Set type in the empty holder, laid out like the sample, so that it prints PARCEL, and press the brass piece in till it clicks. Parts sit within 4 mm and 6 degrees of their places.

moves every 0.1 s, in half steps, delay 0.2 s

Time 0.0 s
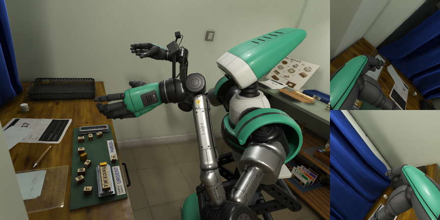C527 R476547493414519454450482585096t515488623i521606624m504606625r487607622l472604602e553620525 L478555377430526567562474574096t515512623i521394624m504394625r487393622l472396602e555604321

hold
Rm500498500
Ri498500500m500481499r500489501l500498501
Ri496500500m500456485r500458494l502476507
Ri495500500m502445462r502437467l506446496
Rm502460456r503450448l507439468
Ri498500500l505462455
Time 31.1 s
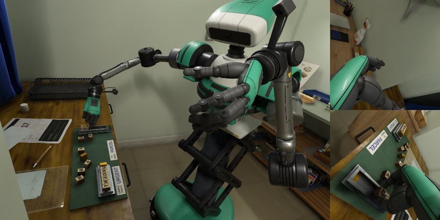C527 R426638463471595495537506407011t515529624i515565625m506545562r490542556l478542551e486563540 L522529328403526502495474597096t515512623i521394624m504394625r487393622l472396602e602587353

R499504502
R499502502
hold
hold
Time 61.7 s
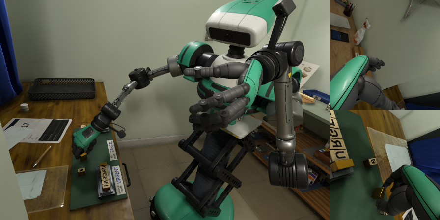C527 R436641410473594520440500420016t515524624i515566626m507544574r490540566l479539560e480584503 L522529328403526502495474597096t515512623i521394624m504394625r487393622l472396602e602587353

R500492500t500505499i501494498
R499478502t501510497i502490496m500500497r500500497l500500498
R501462510500496500500t501516496i502486495
R506448526499488497500m500500497r500500497l501500497
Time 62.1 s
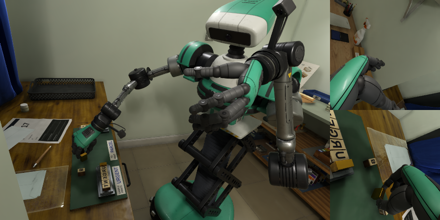C527 R436641410473594520440500420013t515525625i515562626m507544574r490540566l479539560e480584503 L522529328403526502495474596096t515512623i521394624m504394625r487393622l472396602e602587353

R508444551499478497500m500500497r500500497
R509452579497464498500t501515496m500500497r500500497l501501497
R513466600495452497500i502486495m500500497r500500497
R517480614498448496500
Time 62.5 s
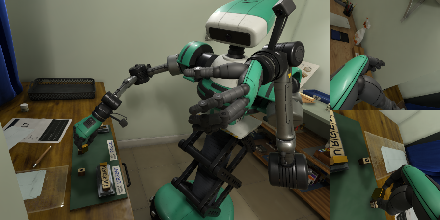C527 R436631415472594518447500415012t515526624i515562625m507544571r490540562l479539557e479579511 L522529328403526502495474596096t515512623i521394624m504394625r487393622l472396602e602587353

R518490617504446498500m500500497r500501497l500500498
R517498618512444500500
R516504616518444501500
R517510614522444501500m500500497r500501498l500501498
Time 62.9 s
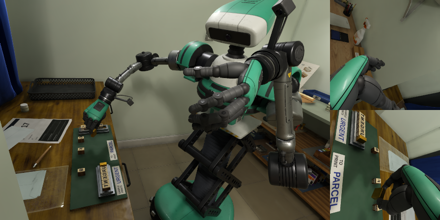C527 R439626437468595506481500402012t515526624i515562625m507544567r490540559l479540554e485566537 L522529328403526502495474597096t515512623i521394624m504394625r487393622l472396602e602587353

R516514604524448502500
R513518589520456502500
R510516566513468501500m500501499r499501499l500501499
R505510535506484501500
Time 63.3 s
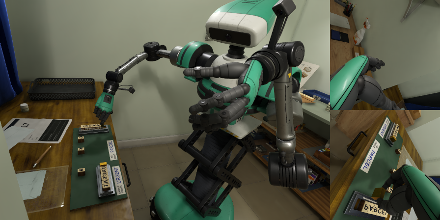C527 R442628461463593507520515403012t515526624i515562625m507544564r490541557l479541552e493555549 L522529328403526502495474597096t515512623i521394624m504394625r487393622l472396602e602587353

hold
hold
R500498500501500498500
R500498500
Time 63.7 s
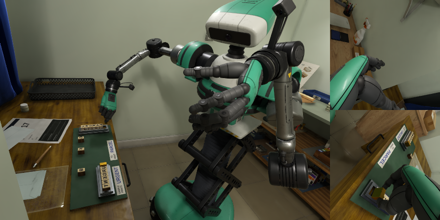C527 R443630469461592506533521408012t515526624i515562625m507545563r490542556l478542551e495551552 L522529328403526502495474597096t515512623i521394624m504394625r487393622l472396602e602587353

hold
R499502497501500498500
R496508491505498496500
R495514485506496494500
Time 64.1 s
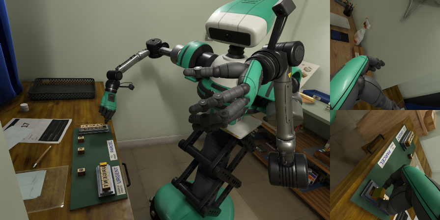C527 R443630469462592507533521408012t515526624i515562625m507545563r490542556l478542551e495552552 L522529328403526502495474597096t515512623i521394624m504394625r487393622l472396602e602587353

R495514488506496497500
R494512494
R497512498502500501500
R501512498
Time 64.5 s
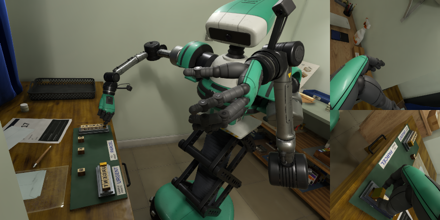C527 R443633467465593509536522409012t515526624i515562625m507545563r490542556l478542551e492555549 L522529328403526502495474596096t515512623i521394624m504394625r487393622l472396602e602587353

R502508497
R502504497494500499500
R501502503482500494500
R498504511474500489500
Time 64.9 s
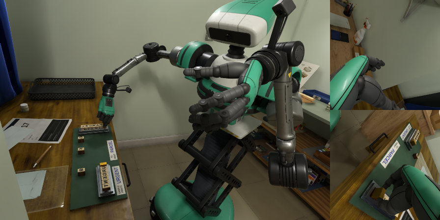C527 R442636467464593510536524410012t515526624i515562625m507545563r490542556l478542551e491557548 L522529328403526502495474597096t515512623i521394624m504394625r487393622l472396602e602587353

R496504514470500487500
R497506512474500489500
R498508508484500495500
R498506503
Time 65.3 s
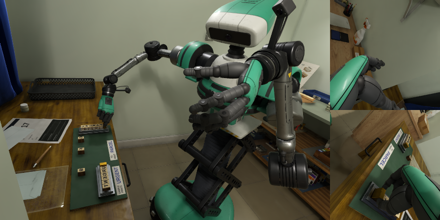C527 R442636468470595495537507407013t515526624i515562625m507545563r490542556l478542551e493555550 L522528328403526502495474597096t515512623i521394624m504394625r487393622l472396602e602587353

hold
R502500501
hold
hold
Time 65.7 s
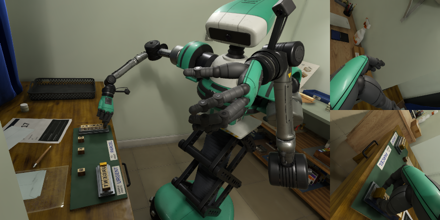C527 R442638468472595488537500407012t515526624i515562625m507545563r490542556l478542551e494554551 L522529328403526502495474596096t515512623i521394624m504394625r487393622l472396602e602587353

Rt501509498i501492498
R500498500t500502500i500499500
R500496500t500499500i500501500
Rt500498500i500501500
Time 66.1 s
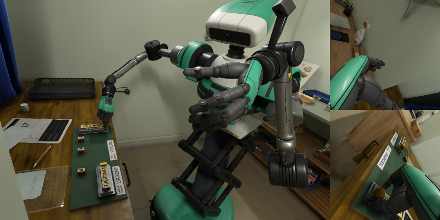C527 R442638468472595488537500407013t515526624i515562625m507545563r490542556l478542551e494554551 L522529328403526502495474596096t515512623i521394624m504394625r487393622l472396602e602587353

R500496500t500498500i500501500
R500494500501500498500t500498500i500502500
R500490500503502495500t500495500i500507500m500499503r500499502l500499502
R498486499503502490500t500497500i500507500r500499504l500499503
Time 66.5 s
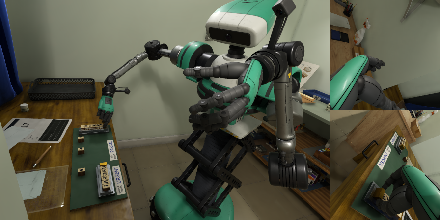C527 R442637469472595489537500407016t515524624i515564626m507545563r490542556l478542551e494554551 L522529328403526502495474597096t515512623i521394624m504394625r487393622l472396602e602587353

R498482496507502483500t500499500m499498507l501498506
R500480493510502476500m499499507r500499506l500499504
R502484485511502474500m500500506l500500503
R504492477511502474500m500500502r500499505l500500502
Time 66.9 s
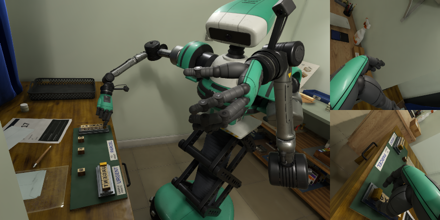C527 R442635468479597492536500407022t515521624i515571626m507544567r490541559l478540554e493555550 L522529328403526502495474597096t515512623i521394624m504394625r487393622l472396602e602587353

R505502475508502479500m500500502r500500502
R506508478505502487500m500500502r500500502l501500501e481516473
R505512487504500493500l501500501
R502514497501500498500
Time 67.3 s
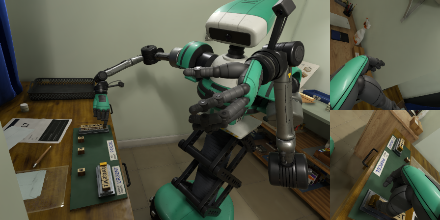C527 R443633464497600499535500406022t515521624i515572626m506543572r490540565l478540558e489561544 L522529328403526502495474596096t515512623i521394624m504394625r487393622l472396602e602587353

R502520501
R502524501l500499501
R502532501
R499538502t500501500
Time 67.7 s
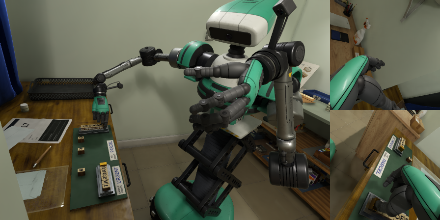C527 R444635463499600500534500406022t515520624i515572626m506543574r490540566l479540559e487562542 L522528328403526502495474597096t515512623i521394624m504394625r487393622l472396602e602587353

R501540503
hold
R502528504t499502501
R502514504
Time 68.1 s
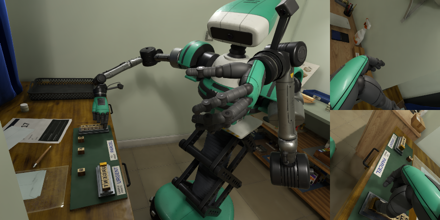C527 R444635463498600502534502406022t516520623i515572626m506543574r490540566l478539559e487563541 L523528328403526502495474597096t515512623i521394624m504394625r487393622l472396602e602587353

R501500503t499502502
R501488503
R497484512
R494486522t500499500
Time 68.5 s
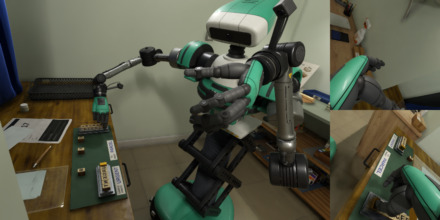C527 R444635463499600502534502406021t515522624i515572626m506543574r490540566l478539559e487562541 L522529328403526502495474596096t515512623i521394624m504394625r487393622l472396602e602587353

R490498529t500499499
R492510525
R494518518
R498520508
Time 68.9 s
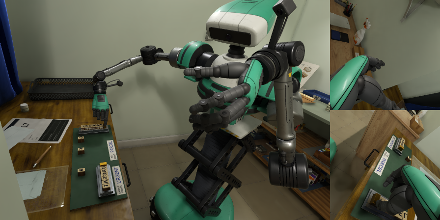C527 R442633467499600500534500406021t515522625i515572626m506543574r490540566l478539559e488561543 L522528328403526502495474597096t515512623i521394624m504394625r487393622l472396602e602587353

R499516502
R500512500
hold
R500502500
